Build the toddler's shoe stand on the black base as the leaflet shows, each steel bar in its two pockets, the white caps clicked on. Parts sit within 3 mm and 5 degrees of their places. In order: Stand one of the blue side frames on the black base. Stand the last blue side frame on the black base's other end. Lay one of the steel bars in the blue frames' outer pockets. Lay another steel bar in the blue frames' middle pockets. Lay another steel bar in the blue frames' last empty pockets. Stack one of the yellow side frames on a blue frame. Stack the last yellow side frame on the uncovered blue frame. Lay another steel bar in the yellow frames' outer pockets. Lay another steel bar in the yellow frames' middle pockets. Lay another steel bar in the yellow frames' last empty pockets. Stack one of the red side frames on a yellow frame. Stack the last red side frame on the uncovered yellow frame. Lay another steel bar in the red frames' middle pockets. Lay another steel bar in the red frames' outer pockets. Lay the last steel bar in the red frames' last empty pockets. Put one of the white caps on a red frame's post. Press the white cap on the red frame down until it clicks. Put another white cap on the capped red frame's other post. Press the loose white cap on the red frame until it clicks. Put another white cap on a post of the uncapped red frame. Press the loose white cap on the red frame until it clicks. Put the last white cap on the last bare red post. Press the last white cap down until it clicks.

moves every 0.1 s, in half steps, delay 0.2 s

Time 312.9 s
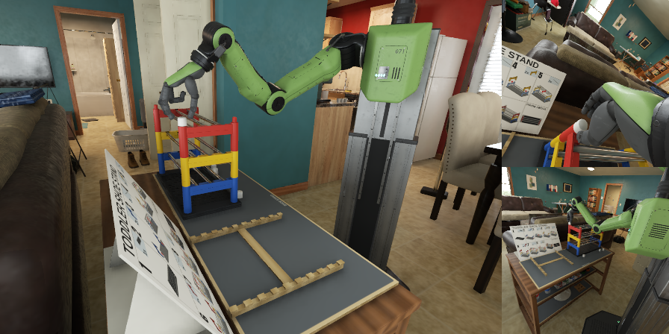C520 R449525431500600500402500481034t512522624i521572625m504572626r490540566e513518481

R474502493
R482510496
R491516499
R498520501
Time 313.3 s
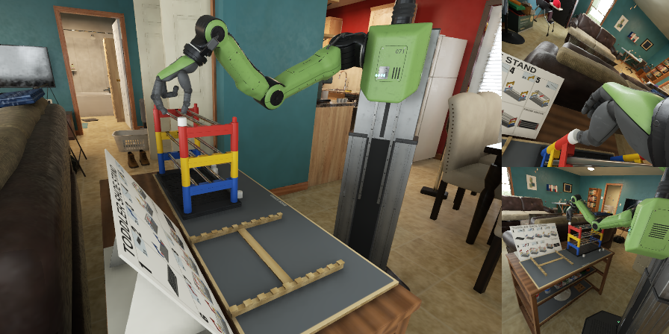C520 R444524429500600500402500479034t512522624i521572625m504572626r490540566e512515480

R501524502500502500500
R501528502t501500500
R498528501
Rt502498501
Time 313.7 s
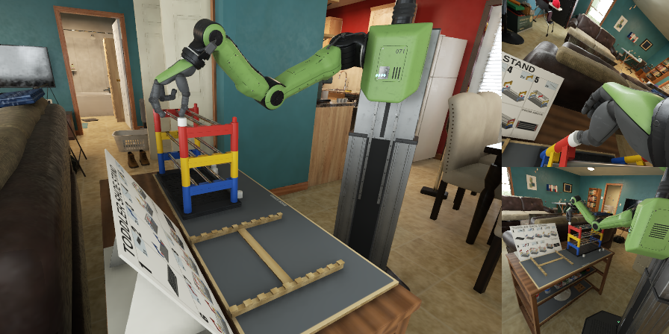C520 R444526429499600500402499480033t512524624i521572625m504572626r490540566e512516480

Rt502496502
Rt503495503
Rt503494503
Rt503493502
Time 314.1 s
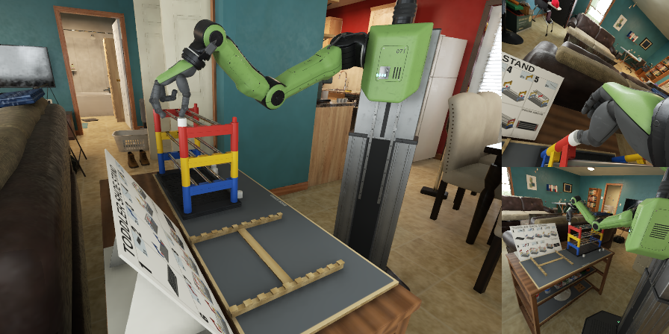C520 R444526429500600500402500480033t512524624i521572625m504572626r490540566e512515480

Rt502493501
Rt501492499
R499514503t500493498
R499494503503498501500t500493497
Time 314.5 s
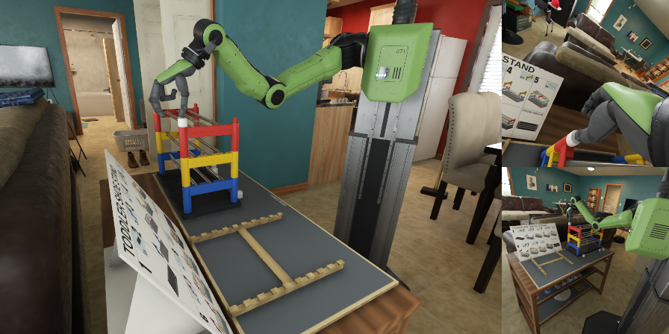C520 R444526429500600500402500480035t516522626i521572625m504572626r490540566e512515480

R498458501501496502500t500494498
R503422501499492503500t499500500
R521434518502492510500t497505501
R542482538504494518500t497506502
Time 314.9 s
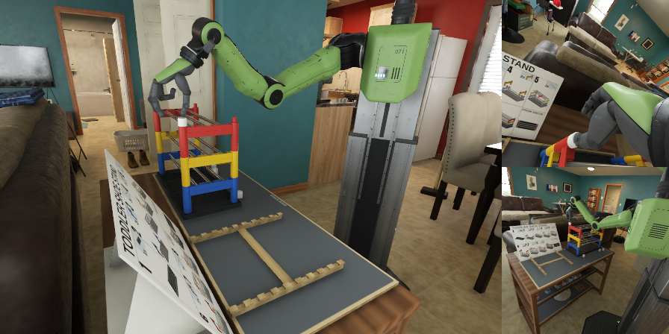C520 R443521429500600500402500479041t516516622i521572625m504572626r490540566e511511478

R556522554506496523500
R565532561506498523500t499503500
R576528568505496524500
R584520571505496526500
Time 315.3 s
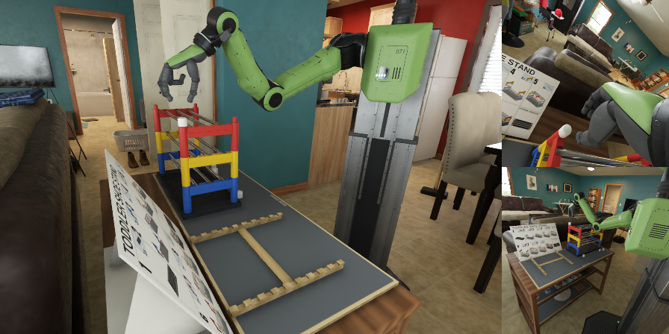C520 R451518437487599503404488474035t513522624i521572625m504572626r490540566e513523489

R587520574505496526500
R588524576503494525500
R583538569501492521500
R579556563500488517500
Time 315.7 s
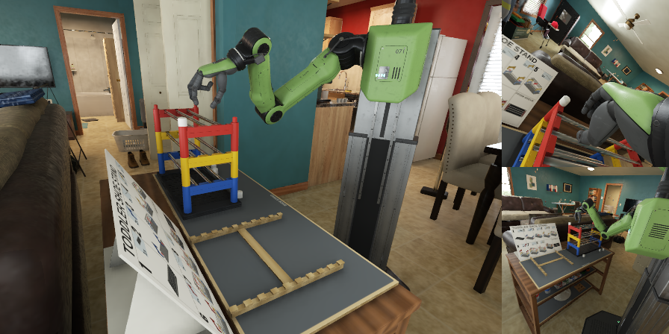C520 R467522451469595506409472471034t512523624i521572625m504572626r490540566e516534512

R571576548500484511500
R562590535499480503500
R544600520498480494500
R523608511498480490500
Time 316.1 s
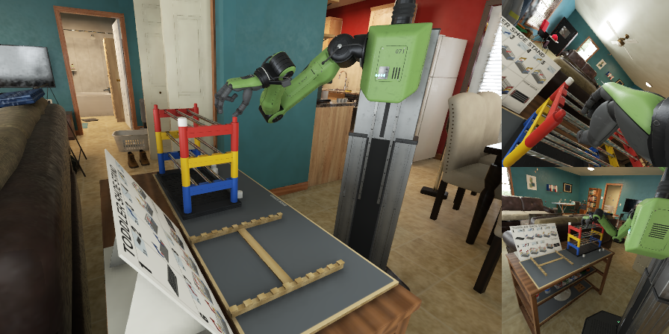C520 R482534463458591502416461462034t512523624i521572625m504572626r490540566e522534540

R504614505498482488500
R491616503497482486500
R491612503495478487500
R497608503494474489500
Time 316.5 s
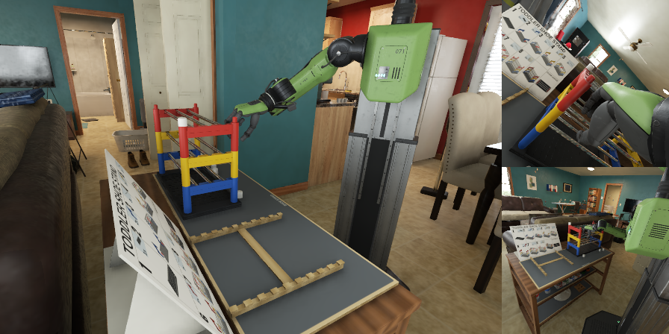C520 R486552465463593496419465453034t512523624i521572625m504572626r490540566e526531552

R506602504492472490500
R515596507490470491500
R518586508491474493500
R514574508492482495500
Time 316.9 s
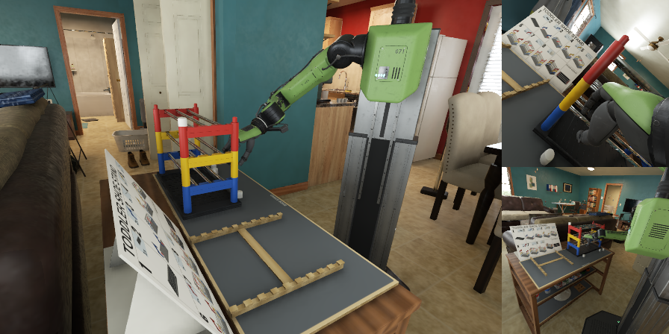C520 R486577466473595486427470439034t512523624i521572625m504572626r490540566e533531561

R508556504
R504536500497496499500
R502518499
hold
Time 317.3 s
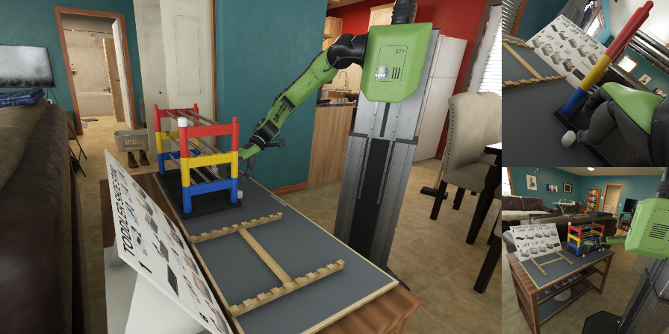C520 R488591467478595479432469433034t512523624i521572625m504572626r490540566e539536561

hold
hold
R503504503500498500500t503499501i503500500m502500500
R507510506
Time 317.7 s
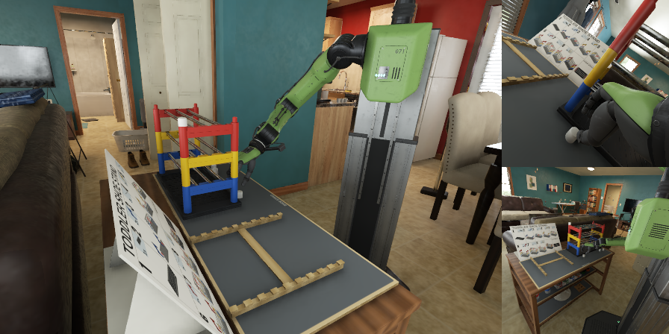C520 R488593467478595478433469433034t512523624i521572625m504572626r490540566e540536561

R506520504502498499500
R503526501
R500528500
R500526500
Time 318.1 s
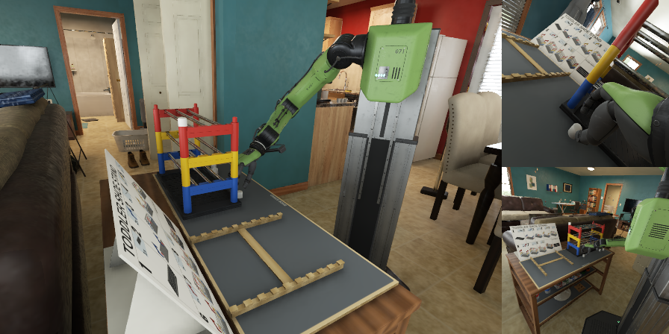C520 R489596468478595478434469432035t515522625i524572625m506572626r490540566e542538561

R500520500
R500512500
hold
hold
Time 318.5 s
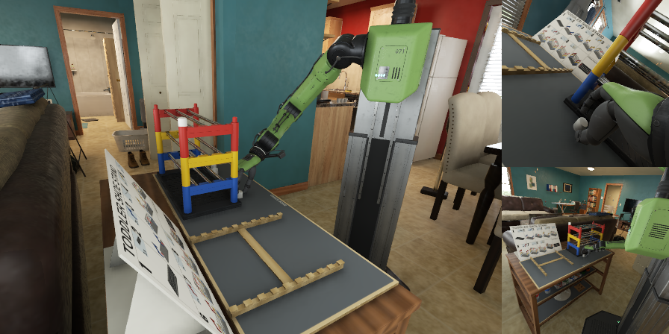C520 R489600468478595478434469432035t515522625i524572625m506572626r490540566e545541559

R499500498
hold
Rt501509500i497493500m498493500
Rt501513500i498494501m497493501
Ri499494501m498493501
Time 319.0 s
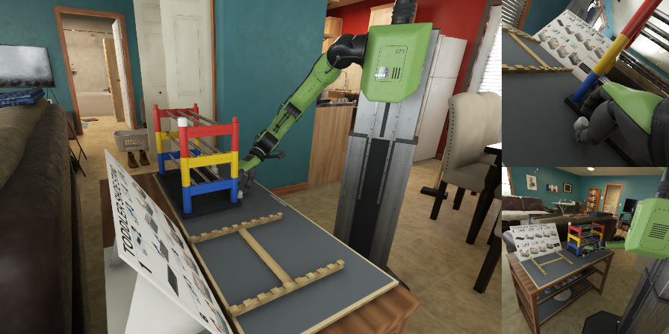C520 R489601467478595478434469432035t515522625i524572625m506572626r490540566e545541559

Ri500494500m500492499
Rt500505499i499493500m501491498
Rt500508498i499493500m501490498
Rt500512497i499492499m500490498
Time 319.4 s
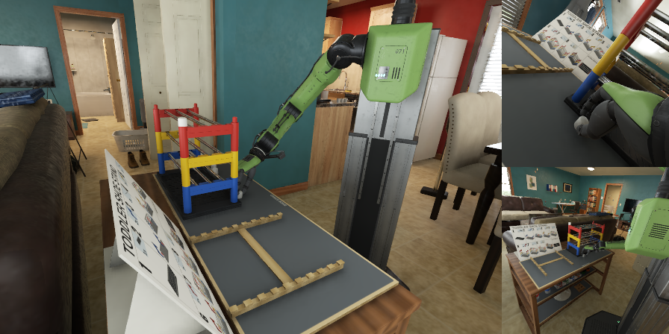C520 R489600467478595478434469432018t516532625i522565627m504564626r490540566e545541559

Rt500513496i499490497
Rt500515496m500492497
Rt499516495i499492498
hold
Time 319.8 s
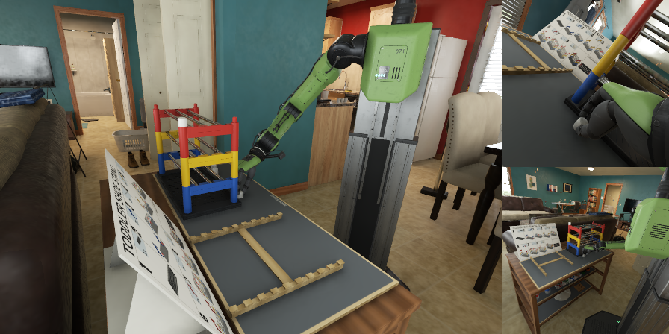C520 R489600467478595478434469432016t516531626i521563627m503561627r490540566e545541559

hold
R501482502
R501458502
R501430497500502500500
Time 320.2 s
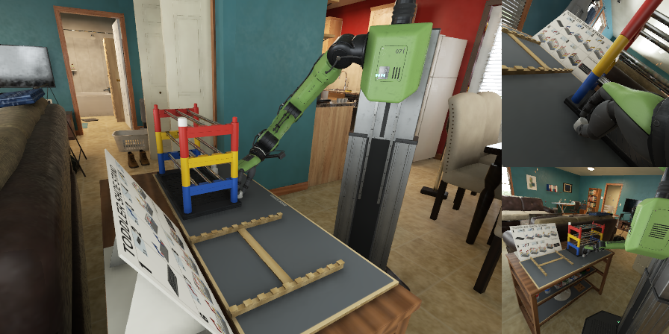C520 R489600467478595478434469432015t516532625i521563627m503561627r490540566e545541559

R500412494500508500500t498494502
R494398485500518500500
R492412484501522502500
R494452489
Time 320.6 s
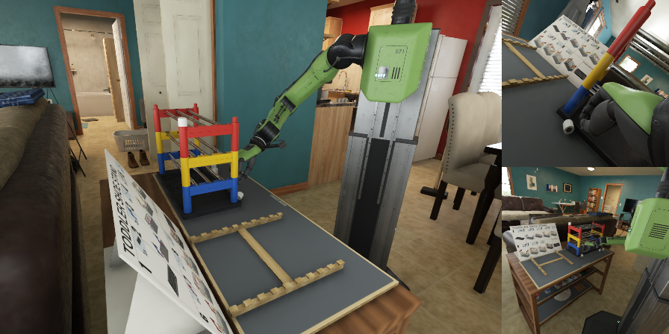C520 R489588467478595479432470433000t515543622i520556625m504554624r490540566e537532563

hold
hold
R500500500
hold
